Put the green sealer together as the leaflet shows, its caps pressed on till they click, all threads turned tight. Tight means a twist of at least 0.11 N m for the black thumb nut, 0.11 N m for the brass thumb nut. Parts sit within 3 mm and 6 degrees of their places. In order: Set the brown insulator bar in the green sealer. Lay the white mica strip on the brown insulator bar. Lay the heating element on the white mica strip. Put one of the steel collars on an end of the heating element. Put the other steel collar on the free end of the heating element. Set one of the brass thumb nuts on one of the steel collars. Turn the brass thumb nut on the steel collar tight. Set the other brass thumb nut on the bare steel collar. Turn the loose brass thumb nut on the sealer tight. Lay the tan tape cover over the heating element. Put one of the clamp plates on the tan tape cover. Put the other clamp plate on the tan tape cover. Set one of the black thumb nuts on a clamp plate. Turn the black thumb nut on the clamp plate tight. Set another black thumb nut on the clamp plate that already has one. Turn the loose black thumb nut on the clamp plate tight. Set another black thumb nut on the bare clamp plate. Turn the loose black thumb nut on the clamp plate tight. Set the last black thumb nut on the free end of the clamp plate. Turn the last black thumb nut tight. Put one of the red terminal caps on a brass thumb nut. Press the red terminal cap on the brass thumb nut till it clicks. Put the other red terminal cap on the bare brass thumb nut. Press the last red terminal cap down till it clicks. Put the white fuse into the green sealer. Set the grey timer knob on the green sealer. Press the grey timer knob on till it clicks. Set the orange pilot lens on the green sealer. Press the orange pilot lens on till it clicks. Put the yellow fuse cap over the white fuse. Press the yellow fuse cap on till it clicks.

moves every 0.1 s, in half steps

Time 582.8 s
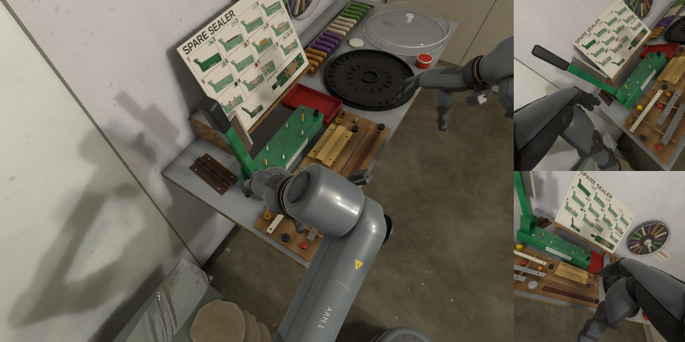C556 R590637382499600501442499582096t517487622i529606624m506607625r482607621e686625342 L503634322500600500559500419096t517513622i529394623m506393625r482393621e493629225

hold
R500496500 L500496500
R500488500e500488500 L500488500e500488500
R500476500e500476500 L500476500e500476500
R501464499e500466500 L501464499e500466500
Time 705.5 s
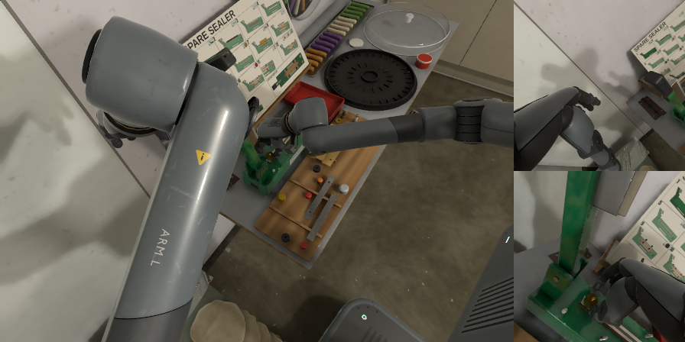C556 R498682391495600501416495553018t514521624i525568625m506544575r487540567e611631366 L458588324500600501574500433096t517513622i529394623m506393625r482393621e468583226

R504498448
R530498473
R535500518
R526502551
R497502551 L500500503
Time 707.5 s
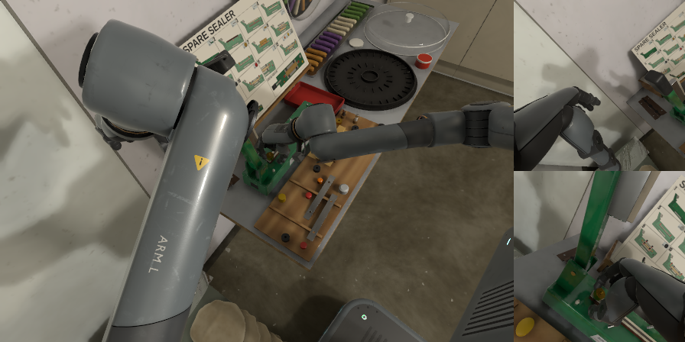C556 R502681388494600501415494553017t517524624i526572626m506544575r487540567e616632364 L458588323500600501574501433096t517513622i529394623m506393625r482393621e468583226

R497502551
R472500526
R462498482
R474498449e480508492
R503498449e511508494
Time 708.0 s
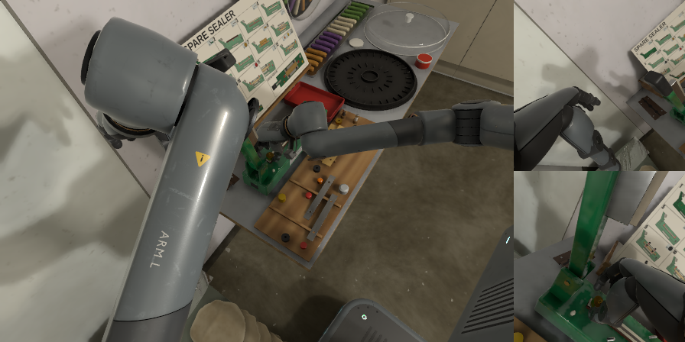C556 R497681387494600501415494553017t516522624i525568625m506544575r487540567e611632365 L458588323500600501574500433096t517513622i529394623m506393625r482393621e468583226

R531498474
R538502518
R526502551
R497502551
R469500526
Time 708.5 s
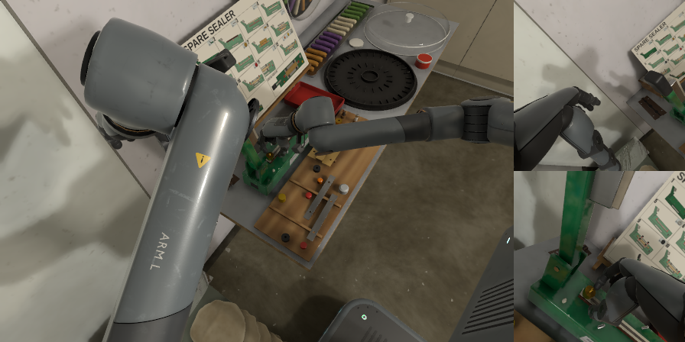C556 R501681394494600501415494553016t517524624i525569625m506544575r487540567e615631366 L458588323500600501574501433096t517513622i529394623m506393625r482393621e468583226

R463498483 L499500501
R476498451 L497500497
R504498448
R530498473
R537500517
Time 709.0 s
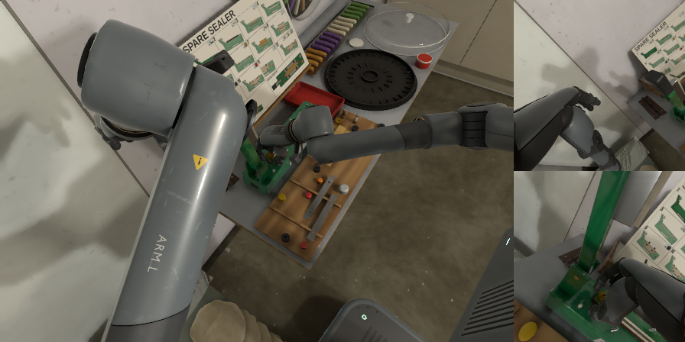C556 R501681386494600502415494553016t517524624i525568625m506544575r487540567e614633364 L458588323500600501574501433096t517513622i529394623m506393625r482393621e468583226

R526502551
R497502551
R472502526e466488509
R463498483 L501500501
R473498451 L499500496
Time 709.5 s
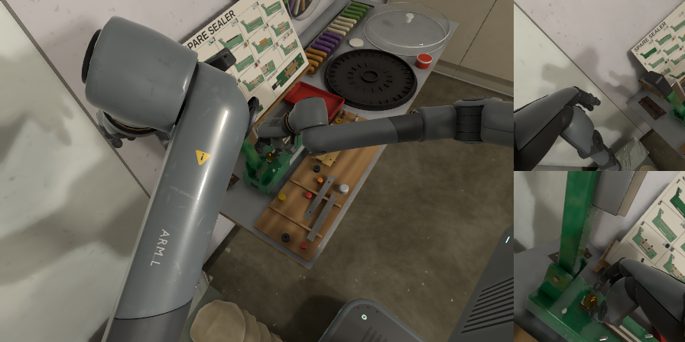C556 R498682391495600501416495553018t514521624i525568625m506544575r487540567e611631366 L458588324500600501574500433096t517513622i529394623m506393625r482393621e468583226

R494498455
R511498480
R518500510
R514500523 L501500504
R509502517
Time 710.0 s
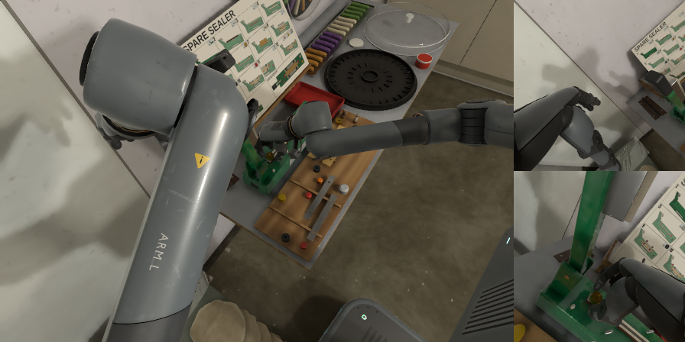C556 R500681390494600501416494553015t517524624i525568625m506544575r487540567e613632365 L458588323500600501574500433096t517513622i529394623m506393625r482393621e468583226

hold
hold
hold
hold
hold
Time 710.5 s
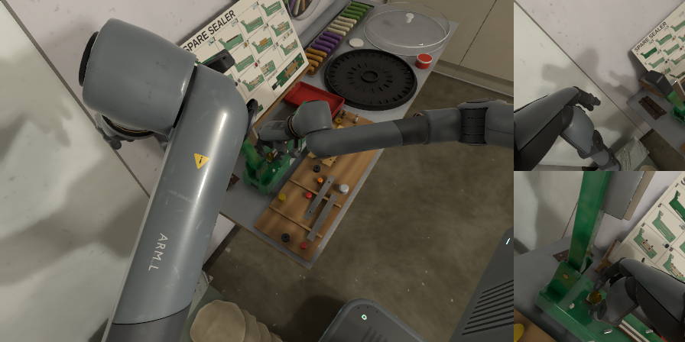C556 R500681390494600501416494553015t517524624i525568625m506544575r487540567e614631365 L458588323500600501574501433096t517513622i529394623m506393625r482393621e468583226

hold
hold
R514500511
R525500523
R501500524
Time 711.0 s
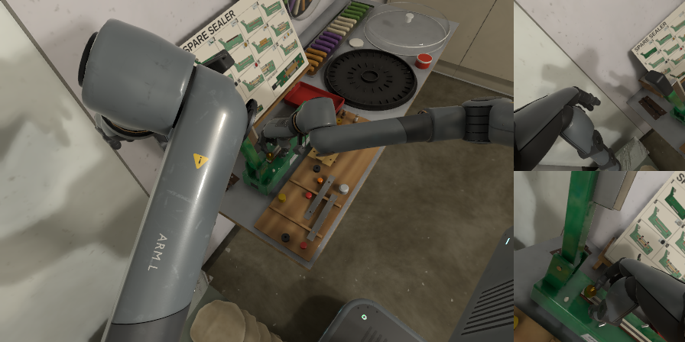C556 R503681393494600501416494553015t517524624i525568625m506544575r487540567e616631366 L458588323500600501574501433096t517513622i529394623m506393625r482393621e468583226

R472500514
R462500482
R473500451501500499500
R503498449
R530498473
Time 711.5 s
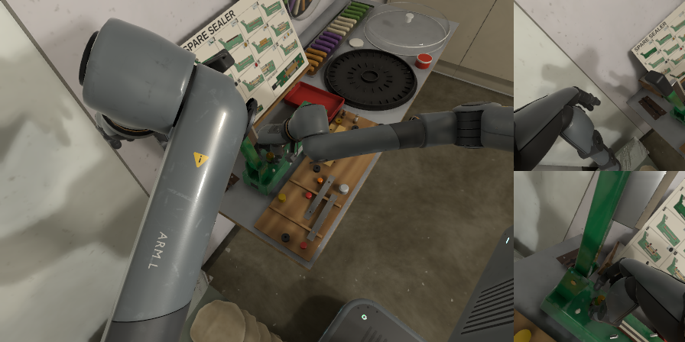C556 R499681386495600502415495553016t517523624i525568625m506544575r487540567e612633364 L457588323500600501574500433096t517513622i529394623m506393625r482393621e468583226

R538500518e537490511
R527500549
R497502551
R470502527 L500500503
R465498482 L500500500
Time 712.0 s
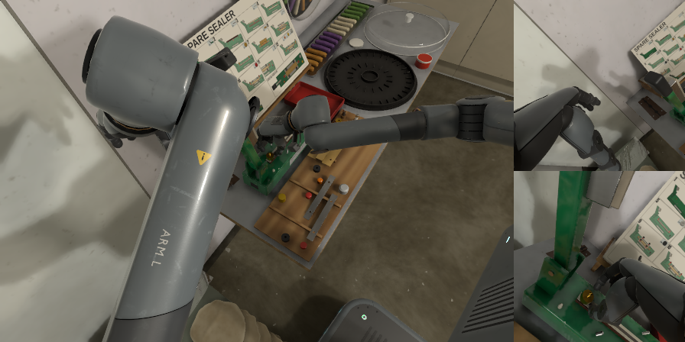C556 R499682394495600501415495553015t517524624i525568625m506544575r487540567e613630366 L458588324500600501574500433096t517513622i529394623m506393625r482393621e468583226

R473498448 L499500496
R503498449
R530498473
R538502518
R526502551
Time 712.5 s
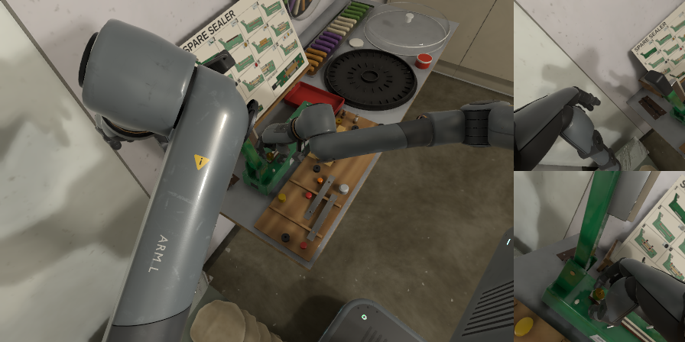C556 R502681389494600502415494553017t517524624i526572626m506544575r487540567e616632365 L458588323500600501574501433096t517513622i529394623m506393625r482393621e468583226

R497502551
R470500524
R463498480 L499500499
R474498449e483506492
R503498449
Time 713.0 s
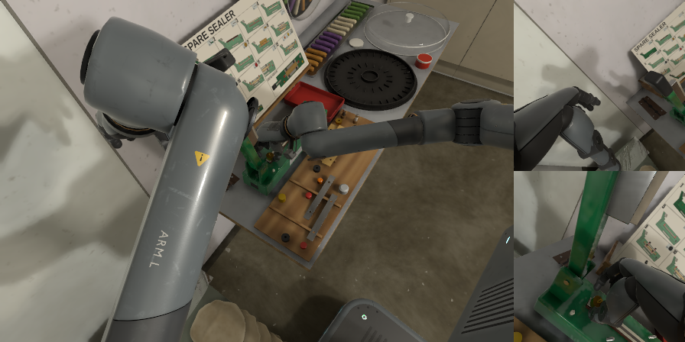C556 R497681388495600502415495553018t516522624i525568625m506544575r487540567e611631365 L458588323500600501574500433096t517513622i529394623m506393625r482393621e468583226

R528498474
R538502518
R526500551
R497502551
R470500524
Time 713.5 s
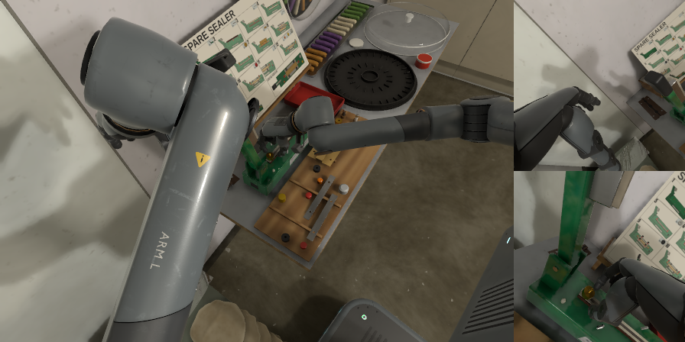C556 R501682394494600502415494553015t517524624i525569625m506544575r487540567e615630366 L458588324500600501574501433096t517513622i529394623m506393625r482393621e468583226

R465498482
R474498449
R503498449
R530498473
R538502518
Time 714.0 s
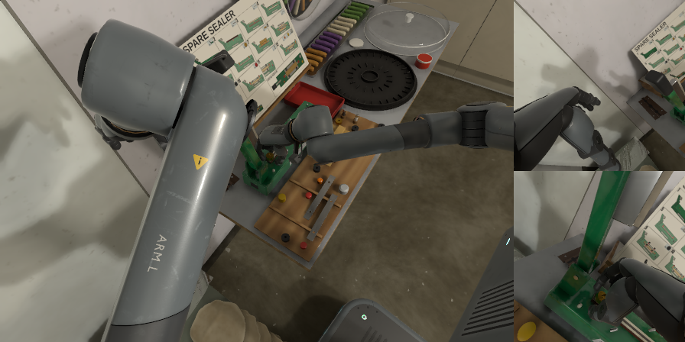C556 R501681386495600502415494553016t517524624i525568625m506544575r487540567e614632364 L458588323500600501574501433096t517513622i529394623m506393625r482393621e468583226

R526502551
R497502551
R470500524
R465498482e469498500 L500500500
R474498449 L499500496
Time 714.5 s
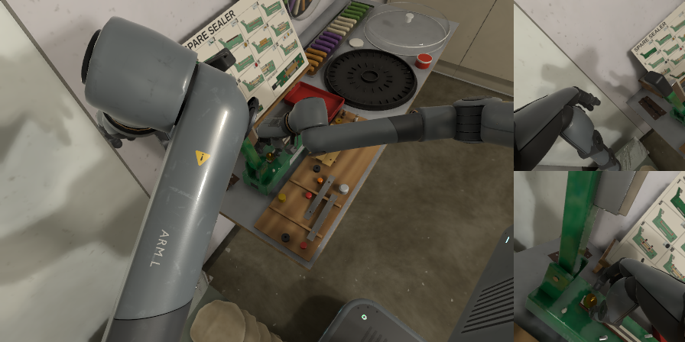C556 R498682392495600502416495553018t514522624i525568625m506544575r487540567e611630366 L458588324500600501574500433096t517513622i529394623m506393625r482393621e468583226

R503498449
R530498473
R538500518
R526500548
R507502547
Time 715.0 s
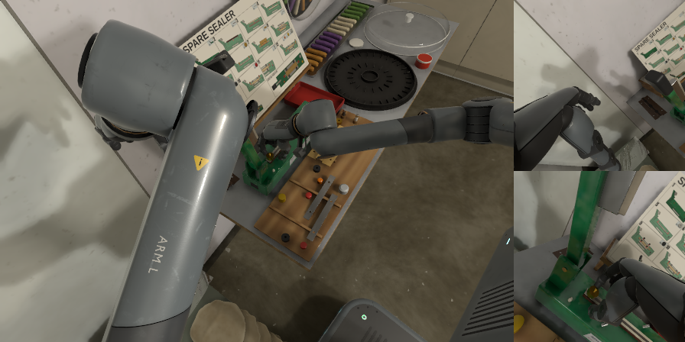C556 R503681392495600502415494553016t517524624i526570625m506544575r487540567e616631366 L458588323500600501574501433096t517513622i529394623m506393625r482393621e468583226

R489502520500498500500
R484500499500486500500 L501500501
R491500489500476500500
R493498484501472501500 L500498497
R494500486500472500500
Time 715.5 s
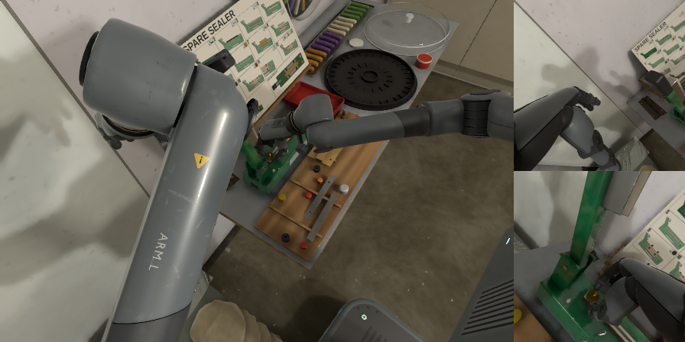C556 R500682391494600501407494537015t517524624i525568625m506544575r487540567e615628368 L458588323500600501574501433096t517513622i529394623m506393625r482393621e468583226

R499502493500482500500 L500500500
hold
hold
R499498499
hold
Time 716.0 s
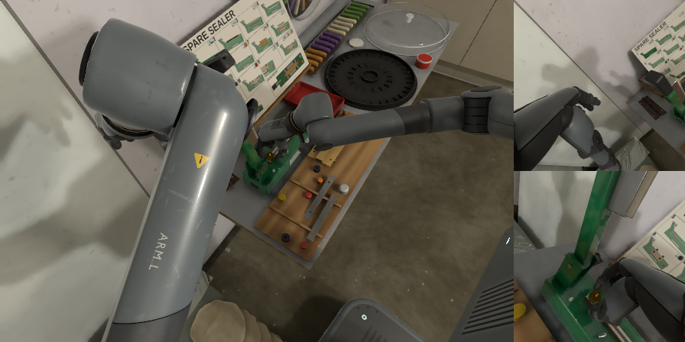C556 R500682390494600501406494532015t517524624i525568625m506544575r487540567e615627369 L458588323500600501574501433096t517513622i529394623m506393625r482393621e468583226

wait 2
Rt500505500i500495500
R499498499499500499500
Ri500495500
Rt500504499i500495499
Rt501512497i499488496m500500497r500500497
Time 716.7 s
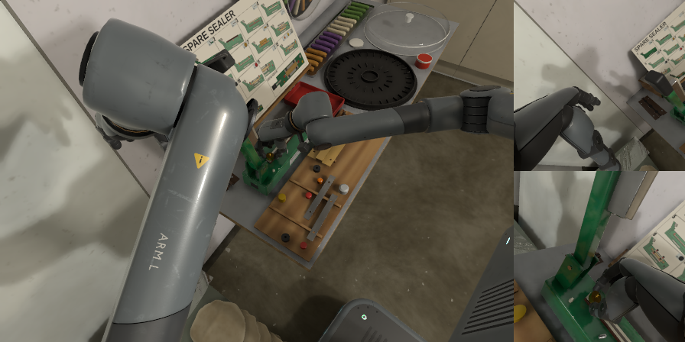C556 R500681390495600500406495532008t517529623i525563625m506544575r487540567e614626369 L458588323500600501574501433096t517513622i529394623m506393625r482393621e468583226

Rt502518494i499482493
Rt502516495i499484494m500500497r500500497
Rm500500497r500500497
Rt502514496i499486495m500500497r500500497
Rt502513496i499487495m500500497r500500497
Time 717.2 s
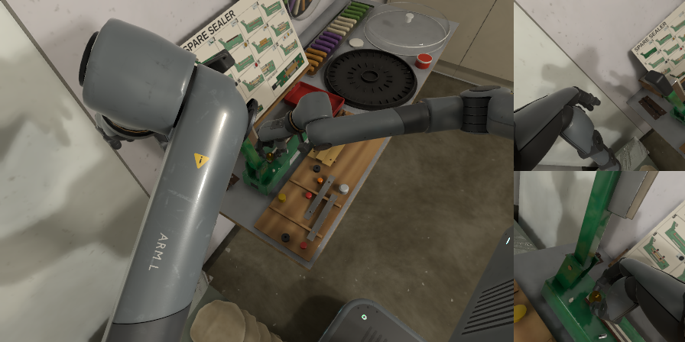C556 R500682390495600500406495532006t516530623i525562624m506544570r487540562e614627369 L458588323500600501574501433096t517513622i529394623m506393625r482393621e468583226

Rt502512497i499487496m500500497r500500497
Rt502511497i499488496m500500497
Ri499489496m500500497r500501497
R500500500t502510498i499490497m500500497
R500500500500508500500t502507499i500493498
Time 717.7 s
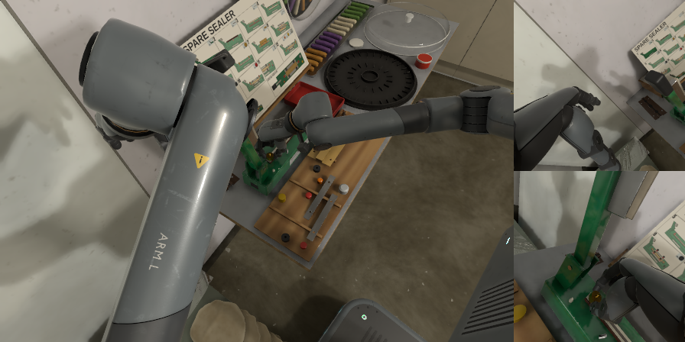C556 R500681390495600500406495533006t516530623i525562625m506544565r487541558e614627369 L458588323500600501574501433096t517513622i529394623m506393625r482393621e468583226

R500500500500522500500m500501498r500501499
R501500499500532500500t502506498i500494498
R501500499501534501500t502504499i500496499m500501500
R500500500501526501500t502503499i500497499m500500502r500500501
R500498500500512500500m500499503r500500502
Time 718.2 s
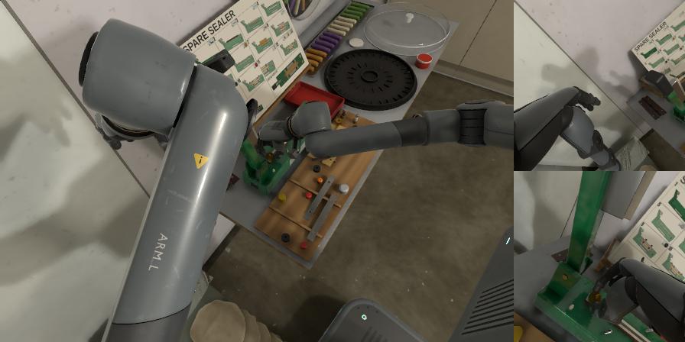C556 R500681390494600502417494555008t516529623i525562625m506545565r487542558e613632365 L458588323500600501574500433096t517513622i529394623m506393625r482393621e468583226

R500500500t503505499i500496499
Rt503507498i500494498m500500501
Rt503509498i499492498m500500499r500500499
Rm500501498
Rt503510498i499491497r500501498
Rm500501498
Rt503508498i499493497
Rt502504499i500497499
Rt500500499i500500501m500500501r500499501
Rt500499500i500501500
Rt500498500i500501500
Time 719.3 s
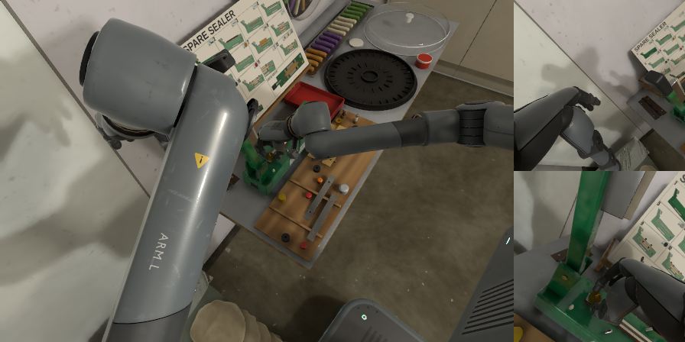C556 R500682390495600502417494556009t516528623i525563625m506545564r487542558e613632365 L458588323500600501574501433096t517513622i529394623m506393625r482393621e468583226

R500500500500494500500t500498500i500502499
R500500500500480500500t500497500i500503500
R500500500500468500500t500497500i500504500
R500500500500466500500t501498500i500504500m500499504r500499503
R501500501500474500500t501501500i500501500m500498510r500498509e503474520
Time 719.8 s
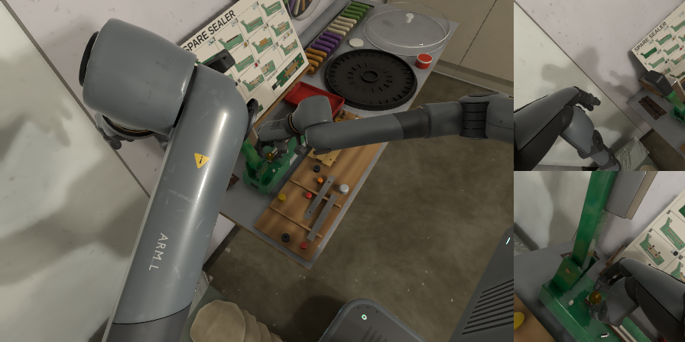C556 R500682390494600501408494538015t516525623i525567625m506545565r487542558e614628368 L458588323500600501574501433096t517513622i529394623m506393625r482393621e468583226

R501500501500488500500t502513498i499488497m500499508r500499507
Rt501502500i500499500m500500506r500499506
Rt501503501i500498501r500500502
Rt502515496i499487496m500500499r500500499
Rt504531487i498470486m500500497r500500497
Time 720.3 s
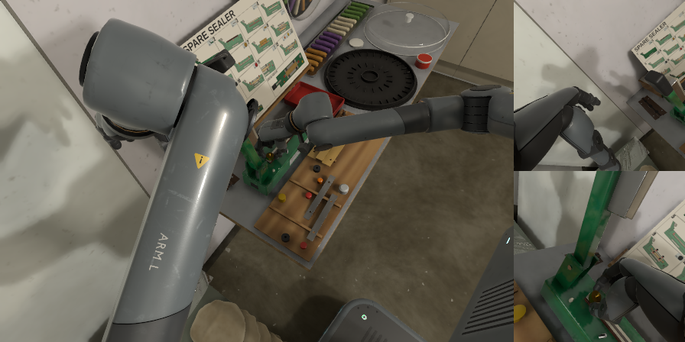C556 R500681390494600501406494533007t517530623i525563625m506544574r487540566e614626369 L458588323500600501574501433096t517513622i529394623m506393625r482393621e468583226

R500500500500508500500t504536483i497467481
R500498500500524500500t504528488i498473486m500500497r500500497
R500498500500534500500t506525491i498475489m500500497r500500497
R500496503500538500500t508521493i498479492m500500497
R500496503500538500500t509517495i499484494m500500497r500500497
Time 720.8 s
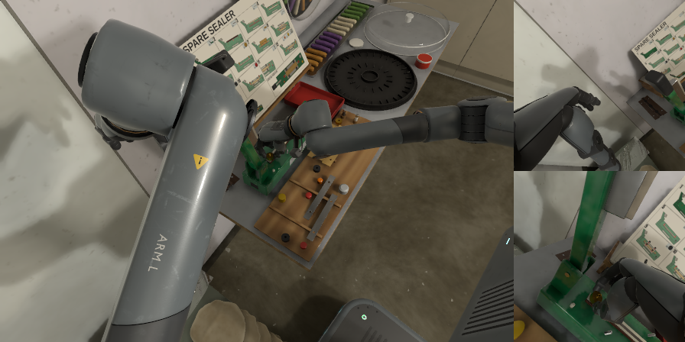C556 R500682390495600501415495553004t512532622i525561624m506544569r487540561e613631365 L458588323500600501574500433096t517513622i529394623m506393625r482393621e468583226

R501498501501538501500t508512497i499489496m500500497
R500498500503538500500t507509498i499493497m500500497r500501497
R500498500501536499500t506507498i500495498m500500497
R500498500500528500500t505505499i499497499
R499498499500514500500t505505499i500497499r500501499
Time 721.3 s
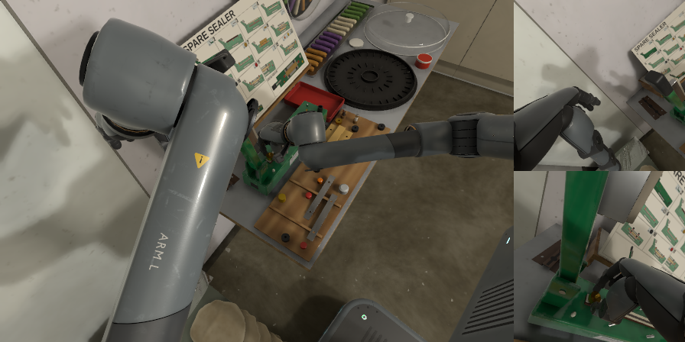C556 R501682390495600503437495578007t515530623i525562624m506544565r487541558e609636360 L458588323500600501574501433096t517513622i529394623m506393625r482393621e468583226

Rt505509498i500494498r500501500
Rt505512497i499492497m500501500r500501499
Rt504513497i499491497m500501499
Rt505514496i499490497r500501499
Rt505515496i499489497
Rt505514496
Rt505513497i499490497 L500500500
Rt503506498i500495498
Rt500501500i500500499
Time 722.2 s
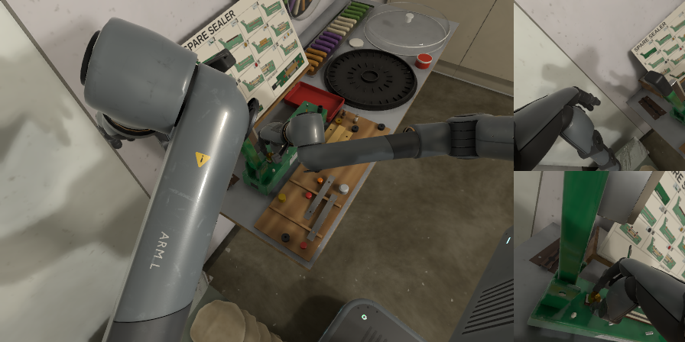C556 R501682390496600503438495579007t516530623i525561624m506545564r486543557e608636360 L458588323500600501574501433096t517513622i529394623m506393625r482393621e468583226

Rt500499500i500501500
Rt500499500i500502500
R499500499500492500500t501498500i500502500
R500500500500476500500t501498500i500503500
R501500501500466500500t501497500e523482523
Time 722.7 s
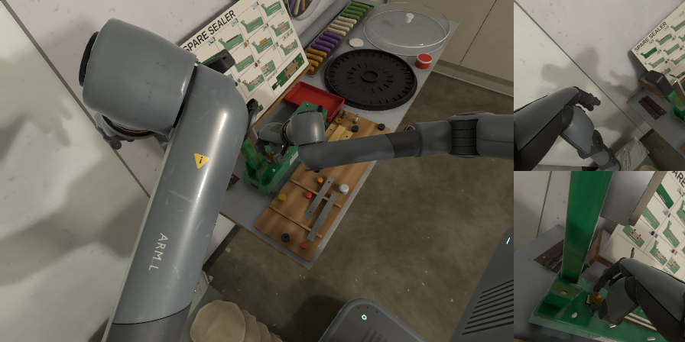C556 R500681390495600503432495573012t515526624i525564624m506545564r486543557e609635361 L458588323500600501574501433096t517513622i529394623m506393625r482393621e468583226

R501502501500464500500
R501502501500464500500t501498500i500502500m500499504r500498504
R500500500499462501500m500500506r500499505
R501500501499462501500t501500500i500502500m500500506r500499505 L500500500
R499500501500462500500m500500506r500499505
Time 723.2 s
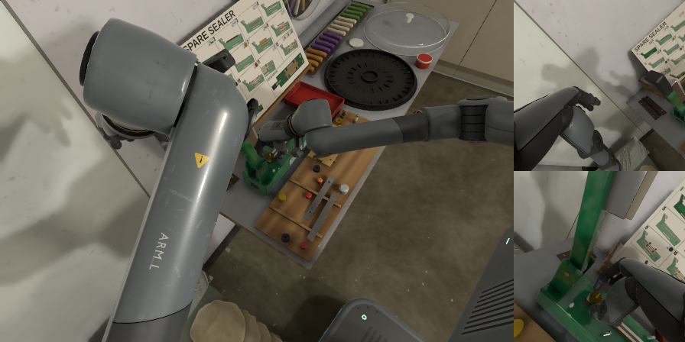C556 R500682390494600501411494545015t516524623i525567624m506545569r487542561e614630367 L458588323500600501574501433096t517513622i529394623m506393625r482393621e468583226

R499500501500472500500t501506500i500497501m500499506r500499506
R501498501500488500500i500497501
R501500499t500505500i499496500
Rt500503499i500497499 L500498497
R500500500499500499500t501510497i499490496m500500497r500500497
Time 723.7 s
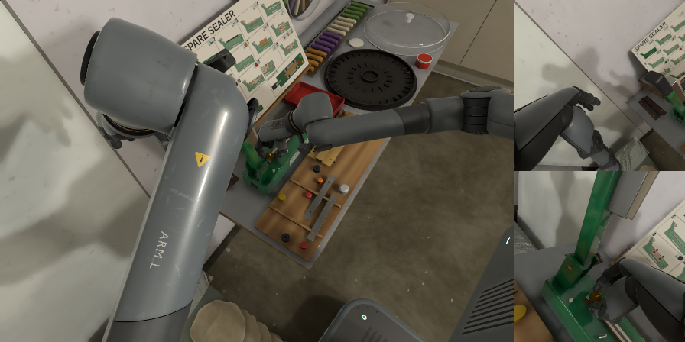C556 R500682390494600501406494533009t517528624i525564625m506544575r487541567e614627369 L458588323500600501574501433096t517513622i529394623m506393625r482393621e468583226

Rt501513496i499488496
R500498500500508500500t502516495i499485494m500500497
R500498500501524501500t503520493i499482493m500500497r500500497
R500498500501534501500t503520493i498481492m500500497r500500497
R500496500500538500500t504517494i499484494m500500497 L501500499
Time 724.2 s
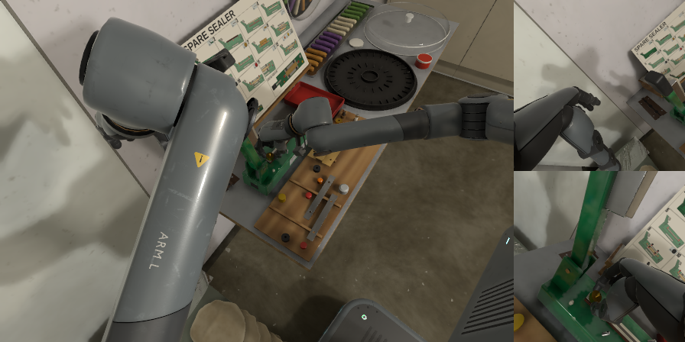C556 R500682390495600501412495547006t515531623i525562624m506544570r487541562e614630366 L458588323500600501574500433096t517513622i529394623m506393625r482393621e468583226

R499496499500538500500t504518494i498483493m500500497r500500497
R500496500500538500500t504511497i499489496m500500497
R500496500501538501500t505511497i499490497m500500497r500500497e483514483
R500496500501536501500t506514496i499489496m500500497r500501497
R499498499500528500500t507517495i499487495
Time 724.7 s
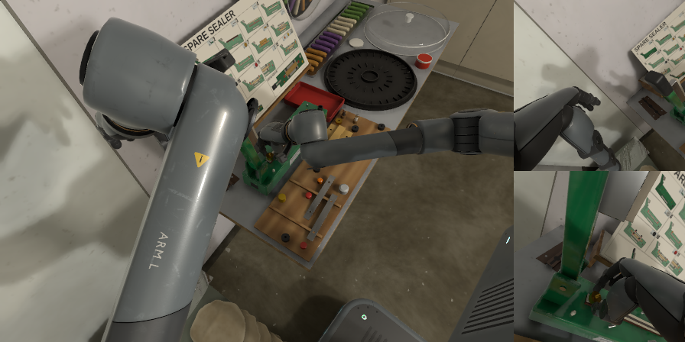C556 R500682390495600503434494575005t514531622i525561624m506544565r487541558e610635361 L458588323500600501574500433096t517513622i529394623m506393625r482393621e468583226

R499498499t507518494i499485494m500501498
Rt507520494i499484494r500501499
Rt508521493i499482493
R499498499500500500500i499483493
Rt508519494i499485494
Rt508517495i499487495
Rt508516495i499488495
Rt508514496i499489496
Rt504507498i500495498
Rt499500500i500499500
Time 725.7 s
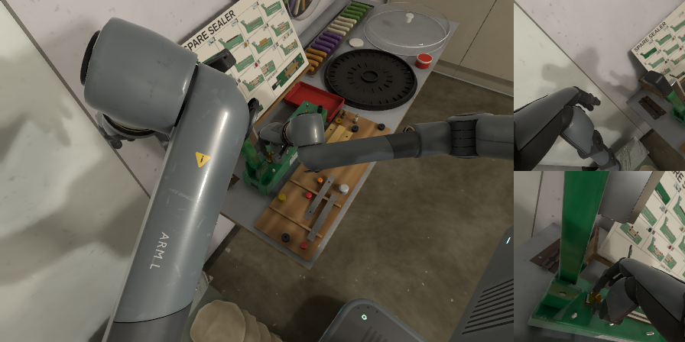C556 R500682390495600503438495579006t514530623i525561624m506545564r486542556e608636360 L458588323500600501574501433096t517513622i529394623m506393625r482393621e468583226

Rt500499500i500501500
Rt500499500i500501500
R504494501t501499500i500502500
R507482504500496500500t501498500i500503500
R516476510501488499500i500502500
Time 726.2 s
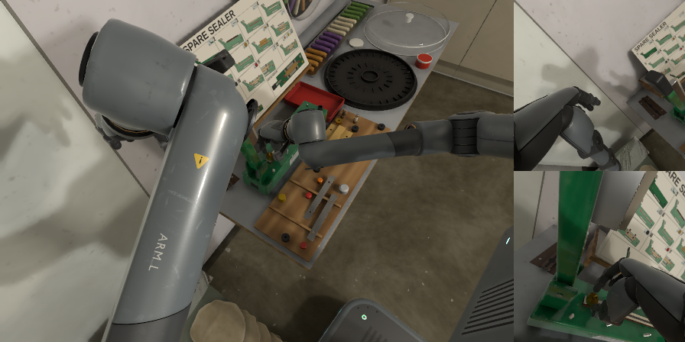C556 R501679390495600503436494577011t514527623i525564624m506545564r486542556e609636361 L458588323500600501574500433096t517513622i529394623m506393625r482393621e468583226

R525476520500480497500t501498500m500499503r500499502
R537480528499474499500t502498501i500502501m500500506r500499505
R545482537499468499500i500502501m500500506r500500506
R552486541500466497500i500502501m500500506r500499506 L503500503
R555488544500464497500t501500500i500501500m500500505r500499505 L500500500
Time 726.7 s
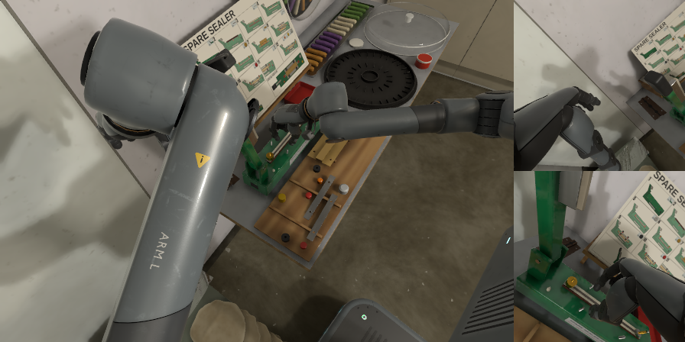C556 R513674399497600503417496556014t516525624i525567625m506544571r487541563e622628367 L458588323500600501574500433096t517513622i529394623m506393625r482393621e468583226

R559494545497464497500t501500500i500501500m500500505r500499504
R564498549497464497500m500500503
R569502555500464497500e551440523
R578506561500466497500
R581510563497468497500
